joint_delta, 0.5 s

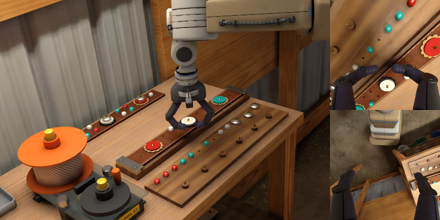R joints 136 -11 -99 91 -69 44 107, 284 16 304, 0 0 -100, 0 100 0, 126, tips 0 -74 146, 0 74 147. L joints 97 65 -116 89 -69 2 5, 359 492 53, 1 1 -100, 34 94 1, 25, tips 0 21 130, 0 -20 130. Torso joints 580. Base. Camera -618 887 717, 83 -28 -49, -37 -92 -11

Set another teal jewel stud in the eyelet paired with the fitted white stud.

R499500499499500500499500 L486549510629499449571499t500500500i500500500 B500500500
